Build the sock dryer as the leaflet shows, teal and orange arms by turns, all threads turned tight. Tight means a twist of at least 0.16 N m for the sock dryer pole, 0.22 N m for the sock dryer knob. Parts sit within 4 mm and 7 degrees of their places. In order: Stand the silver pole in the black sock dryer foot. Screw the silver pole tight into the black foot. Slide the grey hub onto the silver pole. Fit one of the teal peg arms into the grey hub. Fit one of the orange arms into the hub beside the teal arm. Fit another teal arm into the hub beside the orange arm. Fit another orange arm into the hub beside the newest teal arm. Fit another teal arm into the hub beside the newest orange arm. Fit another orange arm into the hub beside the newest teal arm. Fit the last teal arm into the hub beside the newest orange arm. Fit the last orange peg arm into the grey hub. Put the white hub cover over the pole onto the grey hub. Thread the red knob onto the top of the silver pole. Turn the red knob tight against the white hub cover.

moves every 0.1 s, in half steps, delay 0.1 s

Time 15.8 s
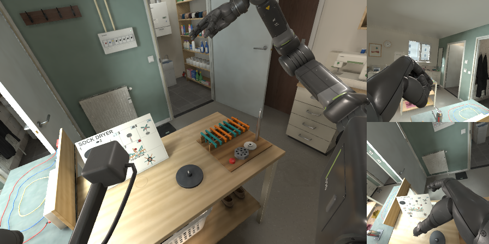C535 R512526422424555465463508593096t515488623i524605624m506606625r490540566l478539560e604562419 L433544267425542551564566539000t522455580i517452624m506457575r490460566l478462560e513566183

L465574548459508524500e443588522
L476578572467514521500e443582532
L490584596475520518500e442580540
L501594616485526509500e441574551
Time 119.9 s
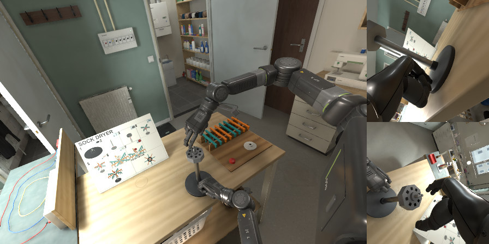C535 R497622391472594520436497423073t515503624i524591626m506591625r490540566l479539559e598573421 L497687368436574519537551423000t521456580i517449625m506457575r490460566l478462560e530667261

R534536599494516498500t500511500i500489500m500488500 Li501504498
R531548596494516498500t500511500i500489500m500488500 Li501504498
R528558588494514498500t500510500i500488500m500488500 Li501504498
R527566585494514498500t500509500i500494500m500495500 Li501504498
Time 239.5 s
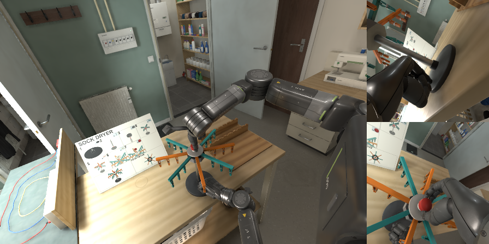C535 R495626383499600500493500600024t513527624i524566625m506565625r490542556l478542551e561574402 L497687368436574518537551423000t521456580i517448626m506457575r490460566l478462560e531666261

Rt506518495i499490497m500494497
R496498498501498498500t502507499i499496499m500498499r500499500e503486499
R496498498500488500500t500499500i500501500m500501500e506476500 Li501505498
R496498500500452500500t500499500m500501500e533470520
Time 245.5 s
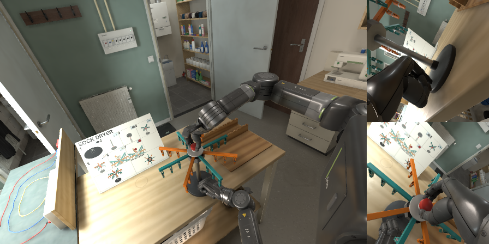C535 R494626382499600500444500583024t517527624i524565625m506567625r490543556l478542551e572581412 L497687368436574518537551423000t521456580i517449625m506457575r490460566l478462560e531666261

R499498502501548498500t507528490i498488496
Rt509526491i498490497
R504498502500504500500t511525492i498491497 Li501504498
Rt511523492i498492497m499487495
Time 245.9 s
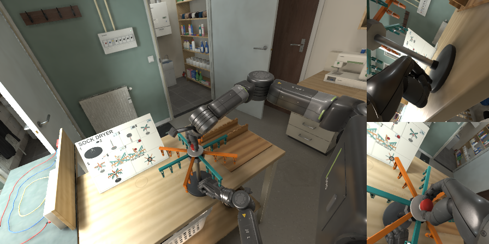C535 R494626382500600500469500595024t513527624i524564625m507568626r490543556l478542551e565577406 L497687368436574519537551423000t521456580i517449625m506457575r490460566l478462560e531666261

Rt511521493i498493497
Rt509515496i498495499m499491497
R503498503500498500500t503505499i499498500m499497499
R503498503500488500500t500499500i500500501m499500500
R503498503500456500500i500501500m500501500
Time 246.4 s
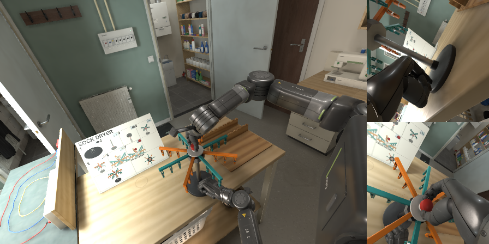C535 R494626382499600500468500595026t513526624i524565625m507569626r490543556l478542551e565577406 L497687368436574519537551423000t521456580i517449625m506457575r490460566l478462560e531666261

R502500501500422500500t499499500i500502500m500502500
R502500501500404500500t499499500i500502499m501503500e572506546
R502500501500398500500t499495500i500506500m500506500r500499501l500499501
R500500500500398500500t500494500i500507500r500498504 Li501504498
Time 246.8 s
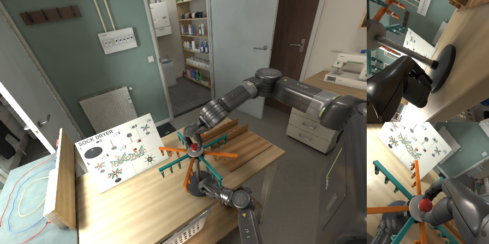C535 R494626383500600500425500567031t513523625i525567625m507571626r490543556l478542551e575578413 L497687368436574519537551423000t521456580i517449625m506457575r490460566l478462560e531666261

R499500497500396500500t502496499i499506500m499502499r500499504l500499504
R499498497499398502500t502499500r500499507l500499503e552514522
R498498499499404502500l501499506
R501498503499434502500r500499505
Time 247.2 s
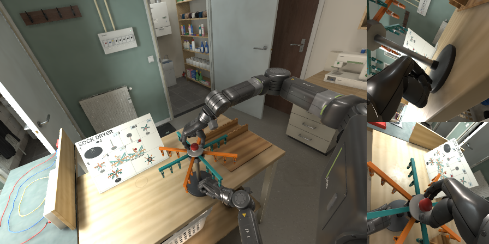C535 R495626383501600500400501504040t514519624i524574625m506574625r490541562l478540554e587581419 L497687368436574518537551423000t521456580i517449625m506457575r490460566l478462560e531666261

R504502502499470502500r500500502l501499504
R504502502r500500502l500500502
Rr500500501
Rl500500501
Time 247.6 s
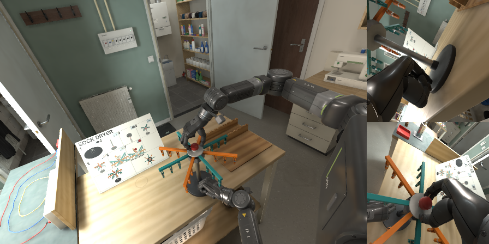C535 R496626383500600500401500483040t515519624i524574625m506574625r490540566l479539559e590583420 L497687368436574518537551423000t521456580i517449625m506457575r490460566l478462560e531666261

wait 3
R499500497500502500500t500503500i500498500m500499500
R499500497500506500500t500506500i500493500m500493500
R498500499500510500500i500491500m500490500
R498498499500516500500t500505500i500501500m500496500
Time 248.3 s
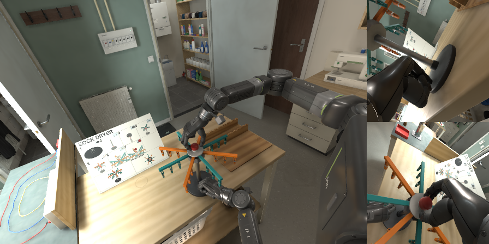C535 R495626383500600500401500486033t515523624i524571625m506571625r490540566l479539560e590583420 L497687368436574518537551423000t521456580i517449625m506457575r490460566l478462560e531666261

R500500500501546498500t500504500m500501500e486520496 Le499500497
R501500498501580498500t500504500e470530489 Le498500499
R499500497500602500500t501506498i499493499m500495499r500500499l500500499
R496498498502610501500t502521493i499484497m499486496r500500497l500500498
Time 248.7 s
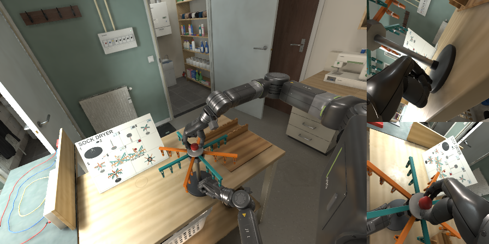C535 R496627383500600499403501524030t515527625i524573625m506571625r490540566l479539560e587586419 L497687368435574518537551423000t521456580i517449625m506457575r490460566l478462560e531666261

R496496498502586501500t504535484i498477494m499480492l501500497
R496496498502542501500t507540480i497476492m499481491r500500497
Rt510540480m500481491r500500497l501501497
Rt512538482i496479493m500482492r500500497
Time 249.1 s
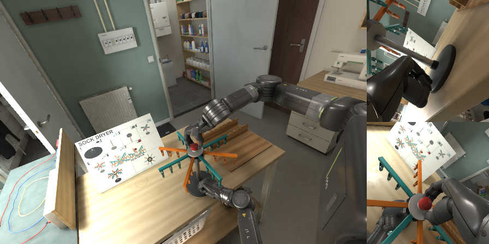C535 R495627383500600500425500566020t509530623i525567625m506565624r490540563l479539557e578585415 L497687368436574519537551423000t521456580i517449625m506457575r490460566l478462560e530666261

Rt512534485i496481494m499484494r500500497l500500498
R498496499500508500500t511528489i497484495m498487495r500500497l500500498
R498496499500528500500t511521493i497487497m499490497l500500498
R498498499500548500500t511516496i497490498m500493498r500501497l500501498
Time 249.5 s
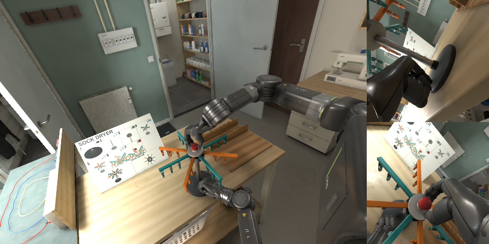C535 R496627383500600500427500568021t510530623i525567625m505565625r490540559l479540554e577585415 L497687368436574519537551423000t521456580i517449625m506457575r490460566l478462560e530666261

R498498499500558500500t511511497i497492498m500495498l500501498e455492472
R496498498500554500500t511508498i497493498m500499499e458478471
R495498496500534500500t509505499i499494498m501504501r500501499l500501499
Ri499496499m501502501
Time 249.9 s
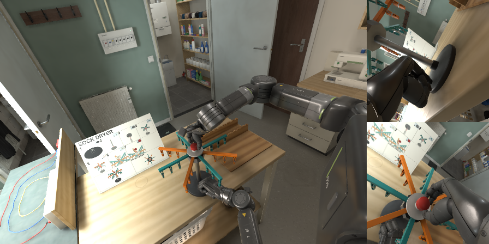C535 R496627384499600500456500590019t511530623i523567625m506561623r490541557l478541552e570583410 L497687368435574518537551423000t521456580i517449625m506457575r490460566l478462560e530666261

Rt510512497i499494498m500498499r499502499
Rt511518495i499491498m500494498
R493498495500502500500i499490498
R492498494498526499500t511516495e479474483
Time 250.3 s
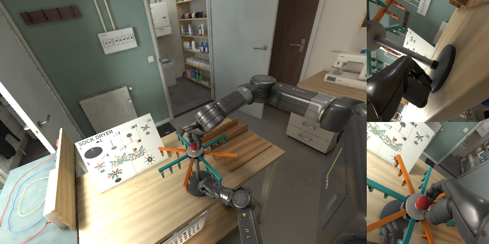C535 R496627384500600500458500591017t511531623i523567625m506559623r490543556l478541551e569582409 L497687368435574518537551423000t521456580i517449625m506457575r490460566l478462560e530666261

R492498494498560499500t511514496i499491498m500499500e456446460 Li501505498
R491498496500560500500t511510497i499493498m500501500e460452461
R491498496502534501500t510506499i499494498m500503501e477478477
R492498499500510500500t505504500i500494499m500502502e492494492 Li501505498
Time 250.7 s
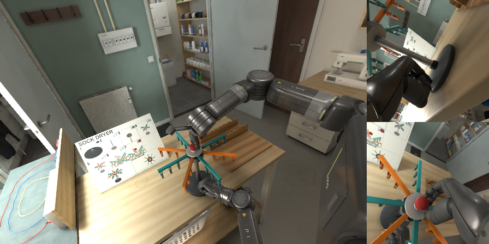C535 R496626383500600500488500599014t511533623i523566625m506559623r490543556l478541551e563575404 L497687368435574519537552423000t521456580i517448626m506457575r490460566l478462560e530666261

Rm500501501e497496497
Rt505504500r500500501
Rt506503500i500497499l501500501
Rt506502500m500501501r500499502l501499502 Li501506498
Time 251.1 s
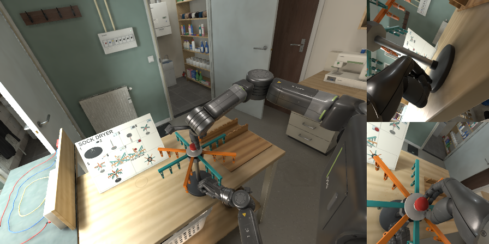C535 R496626384500600500490500600016t509532624i524565625m506560624r490543557l478541551e563575403 L497687369435574518537551423000t521456580i517448626m506457575r490460566l478462560e530666261

Rt504501500i500498500l500499501
R492498494t501500500i500499500m500500499r500500499l500500499
R493496497t500499500i500501500m500500499e498484495 Li501506497
R493494495t502499500m500501499l500501499e502478496
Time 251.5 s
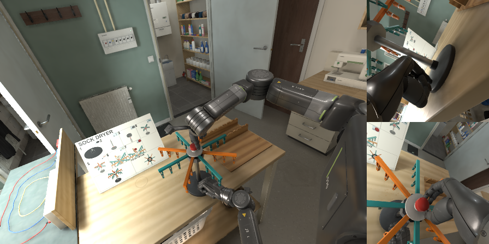C535 R496626384500600500490500600018t506531623i524566626m506561624r490542557l478541552e562574403 L497687368435574518537551423000t521456580i517449625m506457575r490460566l478462560e530666261

R493494495t503498500i500501499m500503500e502480496
R495496496t503498500i500502500m500503500e501490498 Li501506497
Rt506494501i500506500m500508501r500499502l500500501e499494497
Rt508488500i499512500m500513501r500500504l500500503
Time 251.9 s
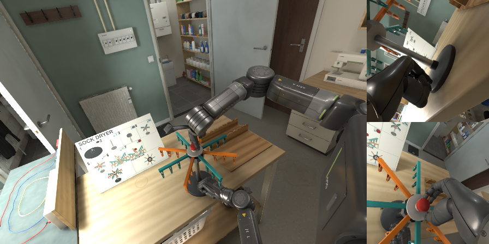C535 R495625383500600500490500599024t507526624i524568625m506564624r490542557l478542551e562571403 L497687368436574519537551423000t521456580i517449625m506457575r490460566l478462560e530666261

Rt509484500i500511500m500514501r500499503l501498505
Rt505490500r500499506l501499503
Rt501497501i500502500l501498504
Rt499506501i500498500m500499501r500499505l501499504 Li501507497
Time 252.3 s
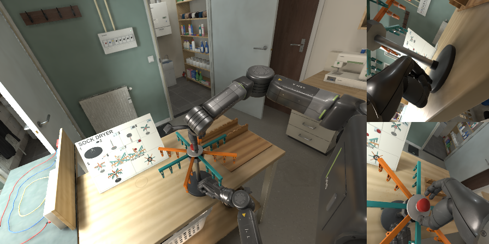C535 R495625383500600500490500599051t516512624i524580625m506578625r490541562l478540556e562571402 L497687368436574519537551423000t521456580i517449625m506457575r490460566l478462560e530666261

R501498498500496500500t499505500i500499500m500499500 Li501507497
R501498498500490500500t501518497i499492499m500493498r500500501l500500501e507488503 Li501507497
R500498500500458500500t500503500i500496500m500497500r500500501l500500501e532472518
R498500499500418500500t501511498i499494499m500494499r500500499l500500499
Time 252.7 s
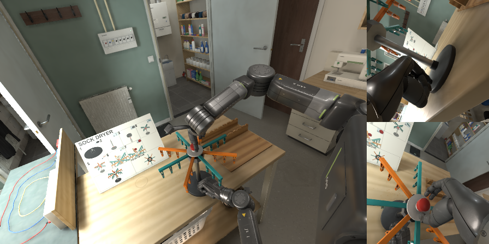C535 R495625383500600500484500599036t515523624i523575625m506574624r490540566l479539559e563570403 L496687369436574519537551423000t521456580i517449625m506457575r490460566l478462560e530666261

R502498501500392500500t499494501i500501500m500501501r500500501l500500501
R502498501500384500500i500501500
R502498501500384500500t499493501
R500500500499384502500t500497500
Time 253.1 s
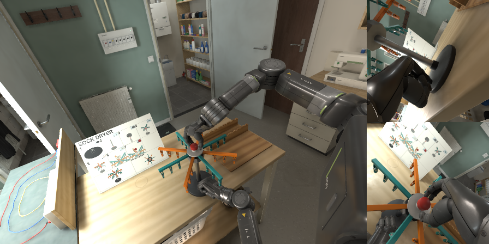C535 R495625383501600500423500564039t515520624i523574625m506574625r490540566l478539560e577569412 L497687369435574519537551423000t521456580i517449625m506457575r490460566l478462560e530666261

R498498499499392502500e565524532
R498498499499402502500t500501500
R497498497499420502500
R493502497499452502500
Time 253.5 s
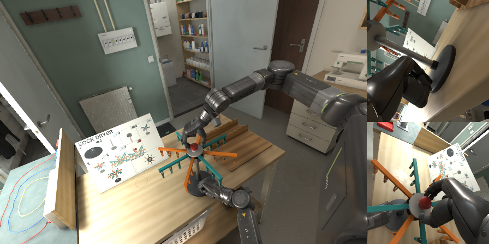C535 R496626383500600500400500497041t515519624i523575625m506574625r490540567l478539560e589574419 L496687369435574518537551423000t521456580i517449625m506457575r490460566l478462560e530666261

R491504496
Li501506497
hold
hold
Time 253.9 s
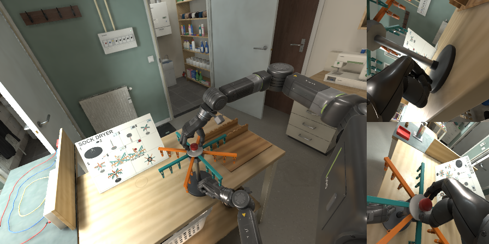C535 R494626383500600500401500483040t515520624i523575625m506574625r490540567l478539560e590577419 L496687369435574519537551423000t521456580i517449625m506457575r490460566l478462560e530666261

R499500497500504500500t500504500i500497500m500497500
R499500497500506500500t500505500i500491500m500491500
R499498497500510500500i500490500m500490500
R499498497500516500500t500504500i500496500m500495500
R499500497501542498500t500504500m500501500e488510497
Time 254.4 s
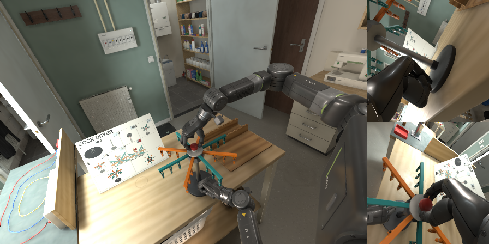C535 R494626383500600500401499487029t515524624i524568625m506568625r490540567l478539560e590576419 L496687369435574518537551423000t521456580i517449625m506457575r490460566l478462560e530666261

R501500498501572498500t502516496i499493498m500493497r500500498l501500499e473522493
R499498497500596500500t504531489i498483495m499484493r500500497l501500497
R498498499500608500500t506541480i497476491m499476489
R499496502502592501500t507535484i497480493m498477490r500500497l501500497
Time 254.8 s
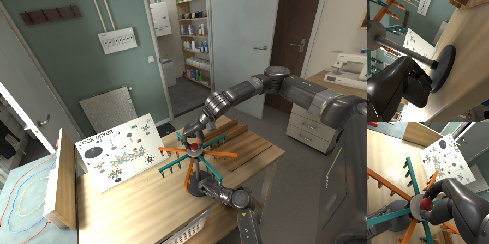C535 R494626382500600500404500529025t513528624i524566625m507569625r490540565l479539559e585579418 L496687369436574518537551423000t521456580i517449625m506457575r490460566l478462560e530666261

R500496504502554501500t512537483m498476489r500500497l501500497
Rt517533486i497487495m497479491
Rt518527490i497491497m499483493r500500497l500500498
Rt519522493i497493498m498485495r500500497l500500498
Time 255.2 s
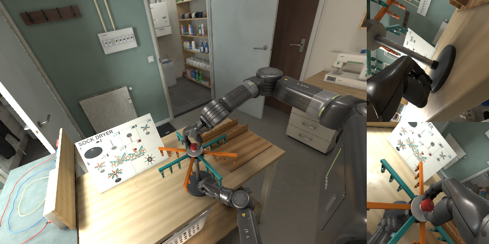C535 R494627382499600500424499565022t505529623i525562624m507569626r490540561l479539555e577577414 L496687369436574519537552423000t521456580i517449625m506457575r490460566l478462560e530666262

R502496505500506500500t519514496i497496498m499489496l500500498
R502496505500526500500t516511498i497496499m500490497r500501497l500501498
R502496505499544497500t513509498i497496499m500491497
R502496505499538497500t511513497i496495499m500488496l500501499
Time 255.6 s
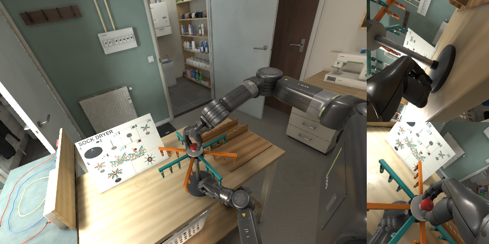C535 R494626382499600500428499569024t513527624i526564625m505569626r490540558l479539553e576577413 L496687369436574519537552423000t521456580i517449625m506457575r490460566l478462560e530666262

R504498502t502517495i497491497m500487495r499501499l500501499
Rt500524492i498488496m500486494
Rt500527490i498486495m500485493r500501499l500501499
Rt500529489i498484495m500482493r500502499
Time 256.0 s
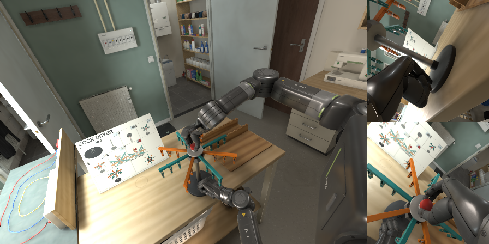C535 R494626383500600500440500580022t521528624i523564625m506566625r490542556l478541551e572577411 L496687369436574519537552423000t521456580i517449625m506457575r490460566l478462560e530666262

R504498500500498500500t500515496i499492498m500491497r500501500
R504498500500494500500t500499500i500501500m499500500r500499500
R503500499500472500500t500499500m499501500l500499501e524498515
R503500499499436497500t500498500i499502500m500502500
R502500501499408497500t499498500i499502500m500502500
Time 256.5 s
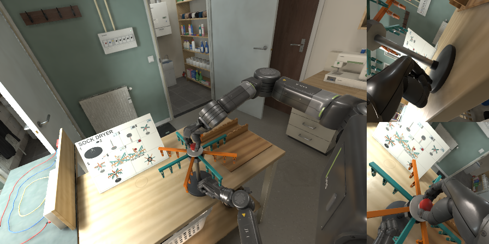C535 R494626383499600500430499572026t522526624i524566625m505567625r490541556l478541551e574577412 L496687369436574519537551423000t521456580i517449625m506457575r490460566l478462560e530666261

R503500499500398500500t499498500i500502500m500503500e568514533
R501500498499398502500t496494500i500506500m500507500r500499502l501500502
R499498497499400502500t495494500i501506500m500505500r500499506l501499505
R498496499499418502500t495496500r500500505
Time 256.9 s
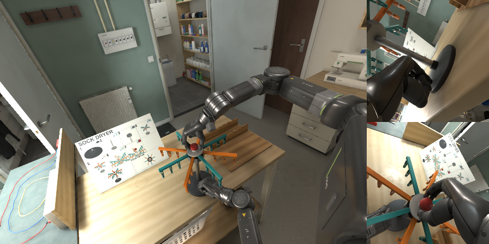C535 R495627383501600500401501513035t520522624i523572625m506573626r490540558l478540553e586579418 L497687369435574518537551423000t521456580i517449625m506457575r490460566l478462560e530666261

R500496500499452502500i500502500r500500503
Rt498500500m501500500r500500502l500500502
R501498498i500499500r500500502l500500502 Li501506498
Rr500500502
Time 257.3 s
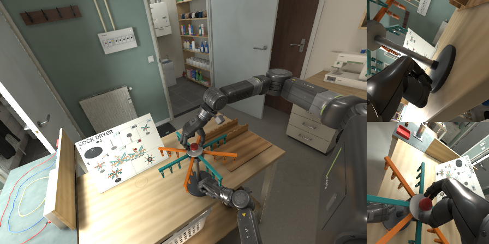C535 R495626383500600500401500483040t515519624i524575626m506574626r490540563l478539557e589582420 L497687369435574519537551423000t521456580i517449625m506457575r490460566l478462560e530666261

Rr500500502l500500502
Rr500500502
Rt500501500i500498500m500498500r500500502l501500501
R499498497500502500500t500507500i500494500m500494500
R499498497500506500500t500510500
R498498499500508500500t500504500i500494500m500494500
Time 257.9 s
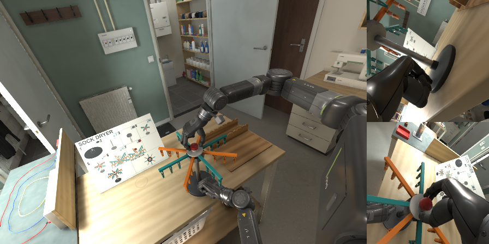C535 R495626383500600500401500484033t515522624i524571626m507571626r490540566l479539559e590582420 L497687369435574518537551423000t521456580i517449625m506457575r490460566l478462560e530666261

R501500498500512500500t500503500i500499499m500499499
R501500498500540500500t500504499i499496499m500496499e492512499
R501500498500574500500t502522494i498489497m499489496r500500498l500500498e473526493
R499498497500598500500t504536485i497480494m499480492r500500497 Li501506497
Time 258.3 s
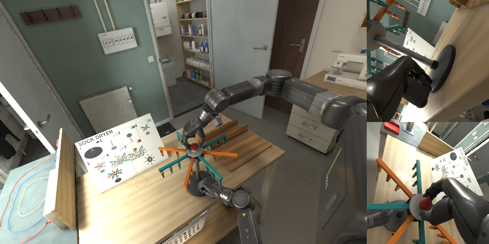C535 R495626383500600500400500504027t514527624i524569625m507569626r490540566l479539559e589583420 L497687369436574518537551423000t521456580i517449625m506457575r490460566l478462560e530666261

R499498497500610500500t507541480i497477492m499478490l500500497
R499498502500592500500t511540480r500500497
R500498504500554500500t514539482m497475489r500500497l501501498
R503496508501520498500t518534485i496485495m497478491l501501498
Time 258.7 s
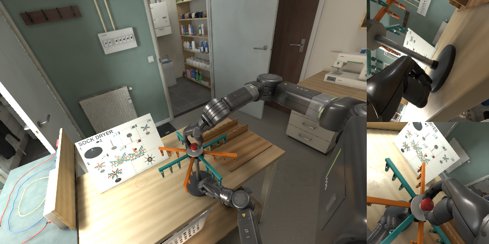C535 R494626382499600499422500562021t504530622i525563624m509570626r490540562l479540556e578584415 L497687369436574519537552423000t521456580i517449625m506457575r490460566l478462560e530666262

Rt520529489i497489497m497481493r500500497l501501498
Rt521524492i497492498m500485495l500500498
R504498506500506500500t519516496i497494498m499488496r500501497l500500498 Li501507497
R504498506500526500500t514511498i496496499m500491497l500500498
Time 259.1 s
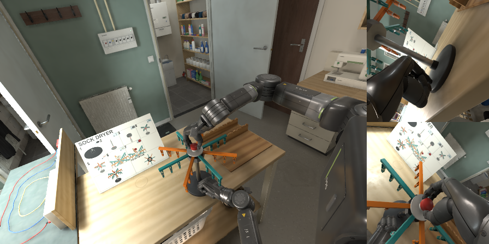C535 R494626382499600500424500565022t509530623i526564625m505570626r491540559l479540554e577584414 L497687369436574519537552423000t521456580i517449625m506457575r490460566l478462560e530666262

R504498506501544498500t510508498i496497499m500492497r499501498l500500498
R503498508501538498500r499501498l500501498
Rt502511497i497495498m500487495
Rt499519494i498489497m500486495r500502499
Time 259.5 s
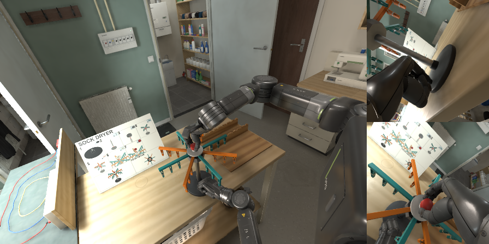C535 R494626382499600500439499579023t521529624i523566625m505568625r490541557l478541551e572584412 L496687369436574519537552423000t521456580i517449625m506457575r490460566l478462560e530666262

Rt499530488i498484495m500483493
Rt499533486i498483494m500482492
R506498502501498498500t499517495i499492498m500491497
R506498502501494498500t500499500i500501500m499500500r500499500
R506500502499472497500t500498500i500502500m499501500 Li502508497
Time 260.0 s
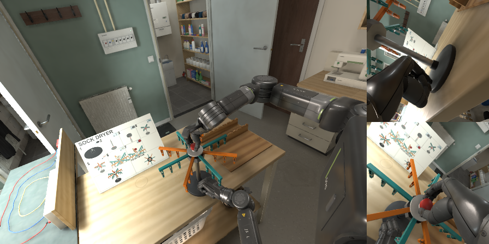C535 R494626383499600500439499579022t521529624i524565625m506567625r490543556l478542551e572584412 L497687369436574519537552423000t521456580i517449625m506457575r490460566l478462560e530666262

R504500502499438497500t499498500i499502500m500502500e549498527
R504500502498410499500t499498500i499502500m500502500
R502498501500398500500t499498500i499502500m500503500
R502498501500396500500t496494500i500505500m500506500r500499504l500500502
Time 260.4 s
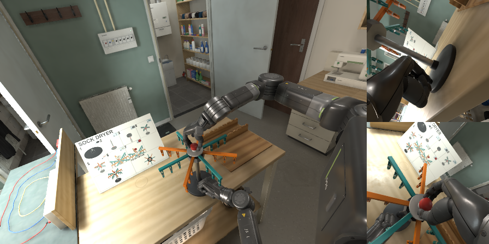C535 R495626383500600500411500546029t522525624i523570626m506570625r490542556l478541551e580584416 L496687369435574519537552423000t521456580i517449625m506457575r490460566l478462560e530667262

R499498497499398502500t495494500i501505499l500499503
R498496499499416502500t495495500m501503500r500499507l501498506e528510510 Li501507497
R500498500499452502500i501501500 Li501507497e503494497
R499498502t498499500r500499504l500500503
